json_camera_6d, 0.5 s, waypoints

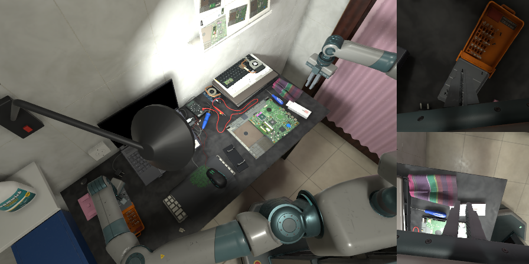R 590 -249 1213, 5 47 88, 64 66 -39, 13. L -356 330 1091, 5 47 88, -33 84 -43, 4. Base. Camera 1131, -5 -47 -88
{"right": {"position": [0.590, -0.249, 1.213], "rotation": [0.769, -0.581, 0.266, 0.637, 0.664, -0.391], "gripper": 0.013}, "left": {"position": [-0.356, 0.330, 1.091], "rotation": [0.944, 0.264, -0.200, -0.326, 0.842, -0.429], "gripper": 0.004}, "base": [0.000, 0.000, 0.000]}

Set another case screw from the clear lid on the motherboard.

{"right": {"position": [0.590, -0.249, 1.213], "rotation": [0.769, -0.581, 0.267, 0.637, 0.665, -0.390], "gripper": 0.013}, "left": {"position": [-0.370, 0.330, 1.089], "rotation": [0.880, -0.439, 0.184, 0.473, 0.762, -0.443], "gripper": 0.005}, "base": [0.000, 0.000, 0.000]}
